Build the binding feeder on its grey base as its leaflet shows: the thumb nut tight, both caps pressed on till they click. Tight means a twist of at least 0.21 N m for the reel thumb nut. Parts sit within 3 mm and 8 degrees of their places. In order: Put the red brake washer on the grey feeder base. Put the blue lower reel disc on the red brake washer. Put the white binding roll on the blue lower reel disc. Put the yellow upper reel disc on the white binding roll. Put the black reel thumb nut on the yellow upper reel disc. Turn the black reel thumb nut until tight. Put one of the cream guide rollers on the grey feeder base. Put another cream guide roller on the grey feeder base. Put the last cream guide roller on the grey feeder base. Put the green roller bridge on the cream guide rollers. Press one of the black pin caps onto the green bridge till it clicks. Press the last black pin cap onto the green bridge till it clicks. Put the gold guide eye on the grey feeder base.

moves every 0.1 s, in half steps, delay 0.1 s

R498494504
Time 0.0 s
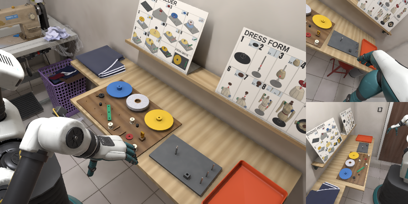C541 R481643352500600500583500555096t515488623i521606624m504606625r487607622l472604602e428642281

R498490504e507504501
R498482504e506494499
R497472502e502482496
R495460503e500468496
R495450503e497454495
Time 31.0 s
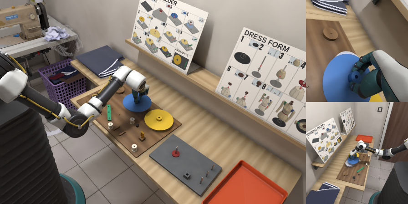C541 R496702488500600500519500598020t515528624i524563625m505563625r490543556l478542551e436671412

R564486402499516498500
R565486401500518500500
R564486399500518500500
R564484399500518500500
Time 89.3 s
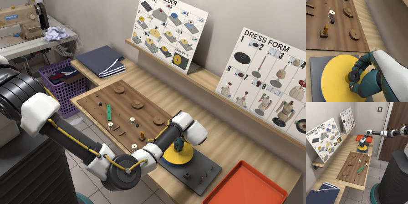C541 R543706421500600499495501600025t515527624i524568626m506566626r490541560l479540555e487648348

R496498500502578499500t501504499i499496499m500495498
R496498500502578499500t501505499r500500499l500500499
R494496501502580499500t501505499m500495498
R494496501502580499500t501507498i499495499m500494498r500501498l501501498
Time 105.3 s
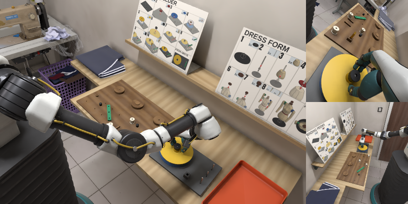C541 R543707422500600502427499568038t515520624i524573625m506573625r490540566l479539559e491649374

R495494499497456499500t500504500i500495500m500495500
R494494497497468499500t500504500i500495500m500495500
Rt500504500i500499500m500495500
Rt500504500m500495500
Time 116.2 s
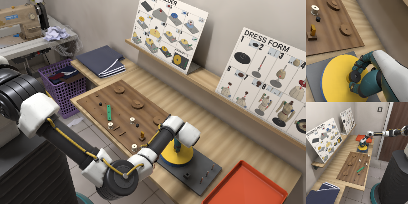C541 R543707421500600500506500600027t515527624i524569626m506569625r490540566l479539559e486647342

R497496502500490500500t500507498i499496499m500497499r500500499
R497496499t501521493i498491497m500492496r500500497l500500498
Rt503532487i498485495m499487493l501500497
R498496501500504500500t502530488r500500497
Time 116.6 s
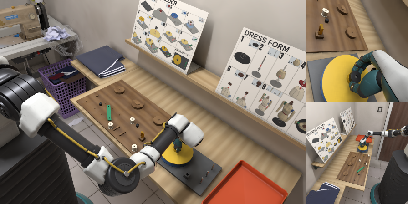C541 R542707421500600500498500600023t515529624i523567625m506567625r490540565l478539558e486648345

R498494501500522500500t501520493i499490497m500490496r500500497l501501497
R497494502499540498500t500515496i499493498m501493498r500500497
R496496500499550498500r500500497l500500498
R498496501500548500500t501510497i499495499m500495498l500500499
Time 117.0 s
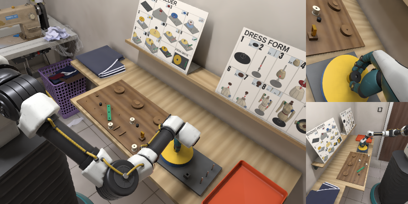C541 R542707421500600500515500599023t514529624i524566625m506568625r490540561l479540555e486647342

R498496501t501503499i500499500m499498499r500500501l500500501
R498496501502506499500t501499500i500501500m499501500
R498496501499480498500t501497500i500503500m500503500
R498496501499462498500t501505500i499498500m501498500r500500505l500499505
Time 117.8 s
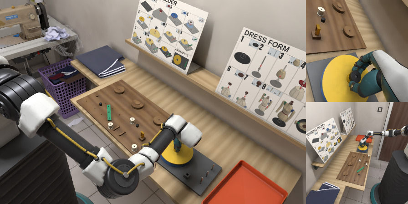C541 R542707421500600500501500600023t516529624i524566625m506567625r491541562l479540556e486647343

Rt500522492i498489497m500490496r499500497l500501498
hold
Rr500501497l500500498
R498496501500518500500l500501498
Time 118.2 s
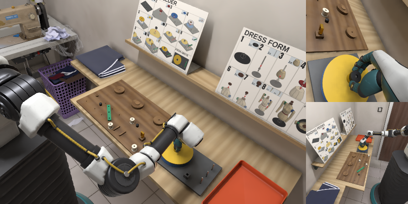C541 R542707421500600500498500600022t516529624i523566625m506567625r490541559l478541553e486647344

R498496501500546500500r500501498
R498496501500568500500t500523492r500501498
R498496501500576500500t500522493l500500499
R498496501500578500500r500501499
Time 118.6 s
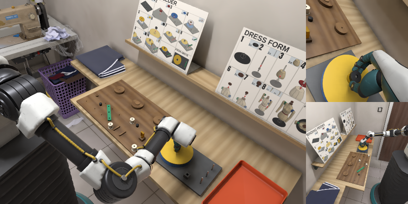C541 R542707421500600500528500596022t515529624i524566625m506567625r490542557l478542552e485646339

R499496503500582500500r500501499
R499496503499588498500
R498496501499596498500
R498496501499608498500t503523492
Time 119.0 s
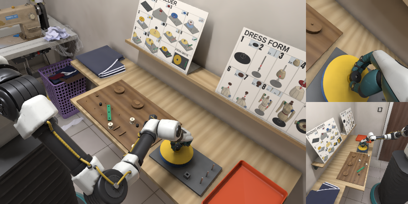C541 R542707422499600500574500567022t513529624i524566625m506568625r490543556l478542551e478654338

R500496500499620498500t503521492
R500498500499626498500t504522492m499488496
R500496500497628499500t505526490i498488496m499487495
R499496498497618499500t507529489i498487496m499485495
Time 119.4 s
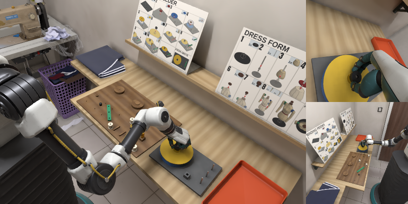C541 R542707422500600501600500496022t511529624i524565625m507568625r490543556l478542551e467671357

R496496498497600499500t509531487i498487495m499483493
R495496496497566499500
R494496494498534501500t514530488
Rt515529488i496488496m499482493
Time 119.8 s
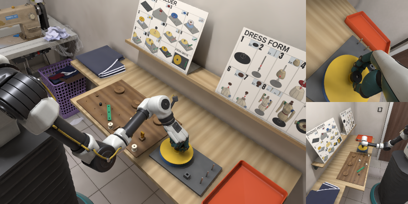C541 R543707423500600501582500442020t507531623i526563624m506569625r490543556l478542551e465674380

hold
Rt517530488
R495496496498508501500
R497496495498536501500
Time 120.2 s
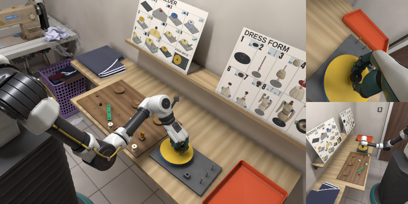C541 R542707423500600501580500441020t509531623i526564625m506569625r490543556l478542551e465674381

R498496497500562500500t517530487i495486495
R498496497500578500500
R495496496500572500500
R495496496498546501500t518530487
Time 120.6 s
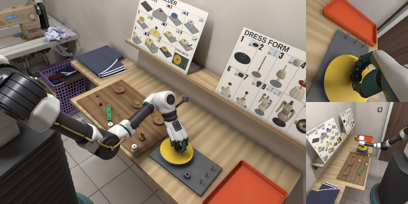C541 R543707423501600500553500415020t509531623i526564625m506569625r490543556l478542551e467670390

hold
Rt520530487i495485495m499481492
R493496495501504502500
R493496495t521531486
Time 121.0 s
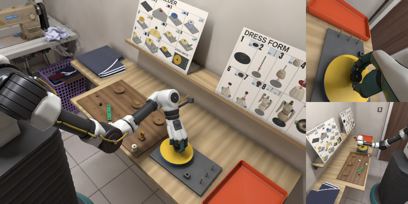C541 R543707423501600500541499409020t509531623i526564625m506569625r490543556l478542551e469667396

hold
Rt513528489i496484494m499485494
Rt507513496i498492498m500494498
Rt498500500i501500500m500501500
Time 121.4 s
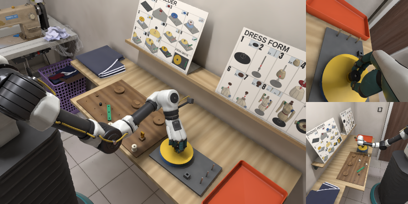C541 R542707422500600500541500409021t512530623i525567625m506567625r490543556l478542551e469667395

Rt499498500i500502500m500504500
Rt500496500i500504500m500505500
Rt502488500i500509499m500510500r500499502l500499501
Rt504489500i499508499m500507500r500498506l501498505
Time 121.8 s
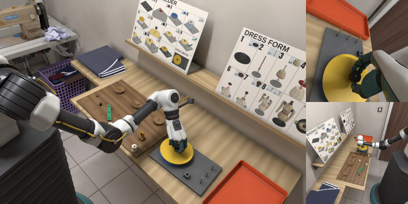C541 R542707422500600500540500408029t510527624i525570626m506572625r490543556l478542551e469667396

Rt504493501i499504500m500502501r500499504l500499503
Rm500498500r500498504l501499505
Rr500499505l501499504
Rt501501500i499499500
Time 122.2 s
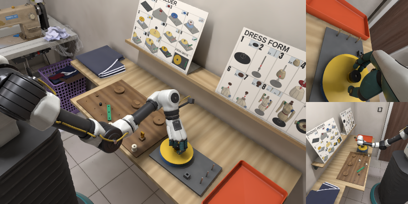C541 R542707422500600500540500408043t514517624i525576625m506576625r490540561l478540556e469667396

Rr500501503l500499502
Rr500500502
Rl500500501
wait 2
R498496497
hold
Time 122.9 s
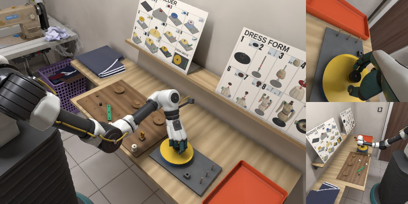C541 R542707422500600500540500408042t515518624i524575625m506575625r490540566l479539559e469667396

hold
hold
R497496499500476500500
R496496498500450500500
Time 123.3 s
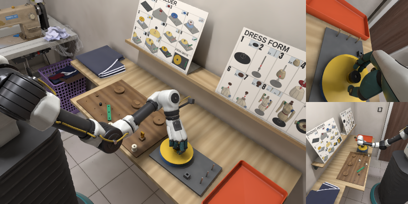C541 R543707422500600500540500409042t515518624i524575625m506575625r490540566l479539559e469667395

R495496496502424499500
R496496498502412499500
R497496499500404500500
R497496499499402498500
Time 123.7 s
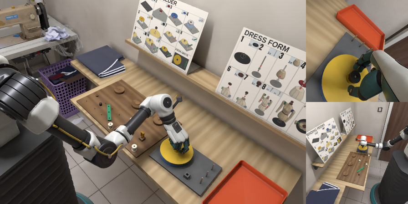C541 R542707422500600500579500439042t515518624i524575625m506575625r490540566l479539559e465673383

R497496499502414499500
R496496500502428499500t500505500i500495500m500496500
R497496502502456499500
R497498502500482500500t500505500i500495500m500496500
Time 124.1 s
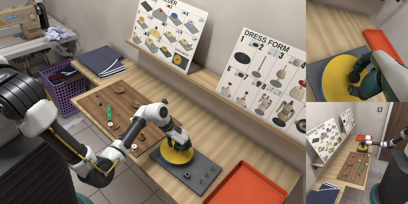C541 R542707421500600500599500489037t515521624i524573625m506573625r490540566l479539559e465674365

Rt500504500i500495500m501496500
Rt500504500i500495500m501496500
Rt500504500i501500500m500496500
Rt500504500i500501500m500501500
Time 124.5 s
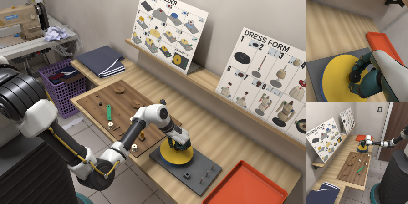C541 R542707422500600500600500492027t515526624i524568626m507569625r490540566l479539559e466673362

Rt500505500m500501500
Rt500508498i499494499m500496499r500501499l500500499
Rt501514496i499490498m500492498r500500497l501500497
R500496500500502500500t501516495i499489498m499491498
R500496500500518500500t502519494i499489497m499491497r500500497l501501497
R498496501500538500500t502522492i498488496m499490496r500500497l501500498
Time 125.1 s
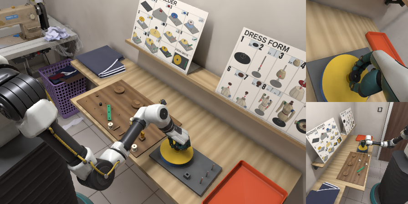C541 R542707421500600500600500491023t515529624i524567626m506567625r490540563l479539557e466673362

R498496501500558500500t503523491r500500497l500500498
R498496501500568500500t505526490i498487496m500490496r500500497l500500498
R497496499500574500500t508529489i497486496m500487495r500500497l500500498
R497496499500576500500t511531487i497485495m500486494l500501498
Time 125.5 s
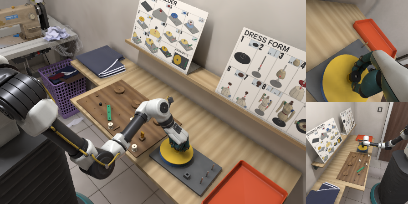C541 R542707422500600501589500455021t509530623i525565625m506567625r491540560l479540554e465674373

R497496499498568501500m499485494r500501498l500501498
R496494498498556501500t518531488i497487496
R494494497498536501500t522530488m499483493r499501499l500501499
Rt524530487m499483493r499501499
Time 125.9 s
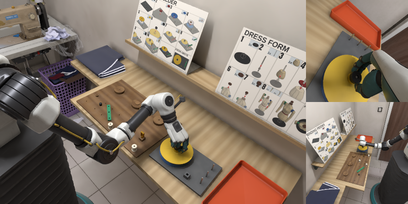C541 R543707422500600500567500426019t502531622i525563624m506568625r491541558l479541552e466672387

hold
R496494498t525530487i495486495r500501499l500501499
hold
Rt524531486i495484494r500501499
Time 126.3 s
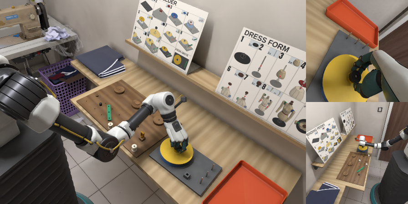C541 R543707422500600500562500421020t510531623i526565625m505567625r490542557l478542551e466671389

Rt516531486r500501499
Rt508516495i497492498m500492497
Rt499500500i499500500m500499500r500499500
Rt499498500i500502500m500502500
Rt500496500i500504500m500504500
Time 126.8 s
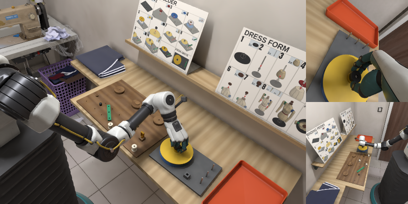C541 R543707422500600500562500421022t513529624i526565625m505568625r490542556l478542550e467671389

Rt502489500i500510500m500511500r500499502l500499502
Rt502489500i499510500m501507500r500499506l500499503
Rt502493500i498506500m501502500r500499505l501498506
Rt501499500i498501500l500499503
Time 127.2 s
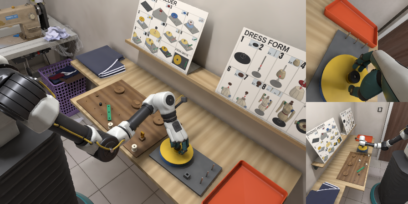C541 R542707421500600500561500421043t514518624i526576625m506577625r490540560l478541553e467671389

Ri499499500r500500502
Rr500500502l500500502
Rr500500502
Rr500500502
Rr500500502l500500502
R497492499r500500502
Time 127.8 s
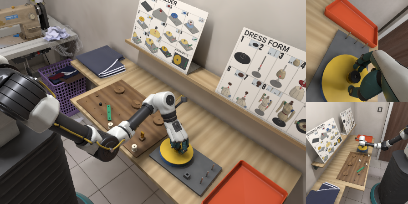C541 R542707422500600500561500421042t515518624i524576625m506575625r490540564l478540558e467671389

R497472499
R496450500l501499501
R485444502500494500500t501505500i499497500m500497500l501499500
R469454502500486500500t500502500m500498500l501499500
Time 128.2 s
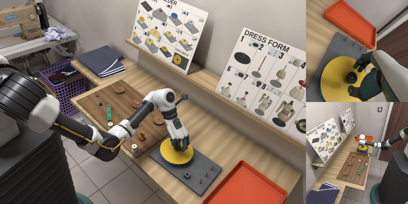C541 R542702422500600500561500421042t515518624i524576625m506575625r490540566l479539559e467670389

R446478503500476500500t501507499i499496499m500496499
R431496505500466500500t500499500i501500500m500501500
R419510507500460500500i501501500m500501500
R417512508500458500500
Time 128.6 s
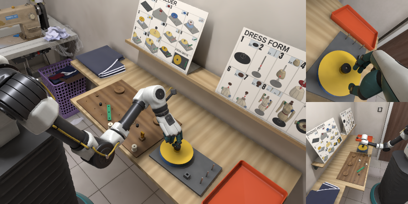C541 R532698422500600500574500433035t515522624i524573625m506573625r490540566l479539559e463674384

R417514508500458500500
R418514510500458500500
R415514509500458500500
R415514509500458500500
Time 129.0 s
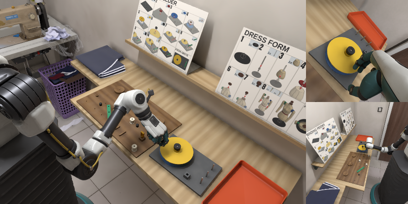C541 R517701424500600500590500456038t515520624i524574625m506573625r490540566l479539559e449681377

R417514508500460500500
R420514509500460500500
R427516509500464500500
R438522508500468500500
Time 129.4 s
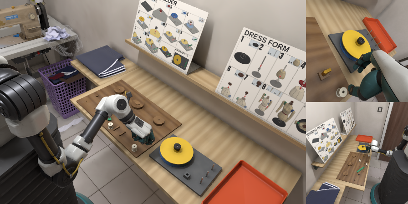C541 R503704425501600500598500478038t515520624i524574625m506573625r490540566l479539559e432686372

R462530506500480500500
R483530503
R497518502
hold
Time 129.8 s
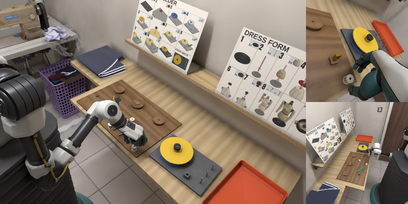C541 R495710426501600500600499493038t515520624i524574625m506573625r490540566l479539559e421686369

hold
R498498501
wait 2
R499498503
hold
R500498504
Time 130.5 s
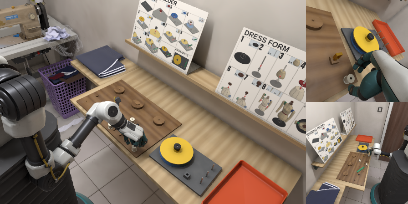C541 R495710426501600500600499493038t515520624i524574625m506573625r490540566l479539559e421686368

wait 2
R498498501
hold
R498500501
R500506500
R499508498
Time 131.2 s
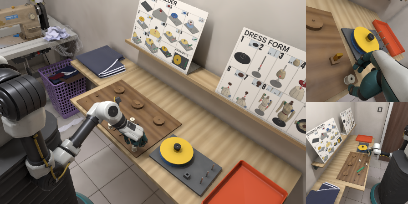C541 R495711426501600500600499493038t515520624i524574625m506573625r490540566l479539559e421686369

R497504499499500503500
R498500501
R499498503500500500500
hold
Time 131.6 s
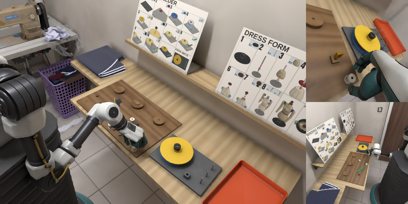C541 R495712426499600500600501493038t515520624i524574625m506573625r490540566l479539559e421686368

hold
R498506501
R498516501
R498524501
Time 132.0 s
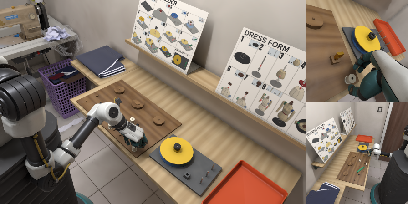C541 R495712426500600500600500493038t515520624i524574625m506573625r490540566l479539559e421686368

R498522501t500504500i500495500m500496500
R498516501
Rt500504500i500495500m500496500
R499500503t500503500i500495500m500496500
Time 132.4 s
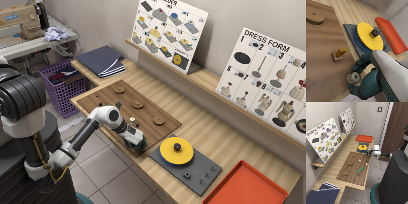C541 R495717426500600500600500493032t515523624i524570625m506570625r490540566l479539559e420686367

Rt500503500i500495500m500496500
Rt500503500i500495500m500496500
Rt500503500i500495500m500496500
Rt500503500i500495500m500496500
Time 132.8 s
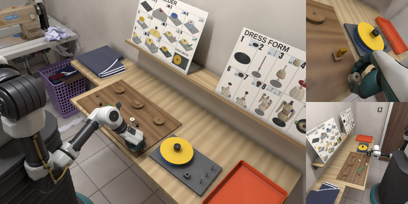C541 R495717426500600500600500493023t515526624i524564625m506566625r490540566l479539559e420686367

Rt500503500i499495500m500495500
Rt500498500i499495500m500495500
R498488501t499500500i500498500m501500500
R500472500t500506499i500499499m500500499
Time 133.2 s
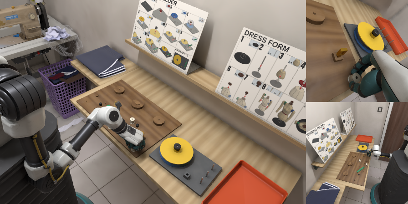C541 R495717426500600500600500493017t515528624i524559626m506561625r490540566l479539559e420686367

R504456500t501512498i499498499m500499499r500500497l500500498
R509450500t501509498i499498499
R519452496i499496499m500496499r500500497l501500497
R528458493t501505499r500500497
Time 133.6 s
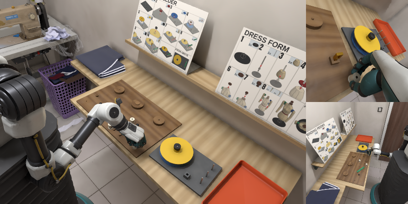C541 R496711425500600500600500493015t515530624i524559626m506562625r490540564l479539558e423686368

R546464488500498500500r500500497l501501498
R565472481500494500500r500500497l500500498
R586478474500490500500i500497499r500501498l500501498
R602480469498490501500
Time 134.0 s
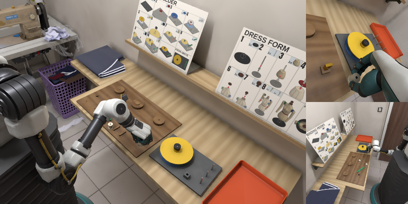C541 R504704423500600500600500495015t515529624i524558625m506561625r491540560l479539555e435685364

R611480469500490500500m500498499l500501499
R615480467500490500500r499501499
R613480468500490500500
R613480468499490498500
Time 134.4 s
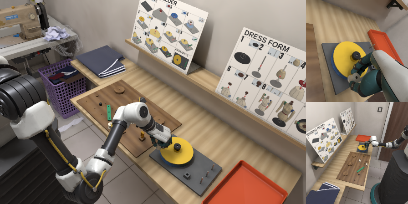C541 R525701418499600500600501502015t515529624i524558625m507561625r490541559l479540553e461673349

R611480469501490497500
R611480469502490499500
R613480468500490500500
R613480468500490500500
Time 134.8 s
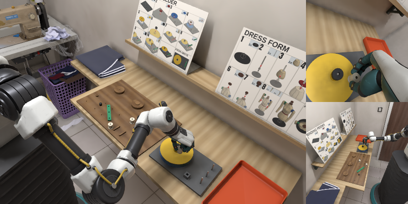C541 R547698412499600500600501509015t515529624i524558625m507561625r490541559l479541553e477657342

R613482468501490497500
R613482468501490497500
R602496469501490497500
R581518477499492498500
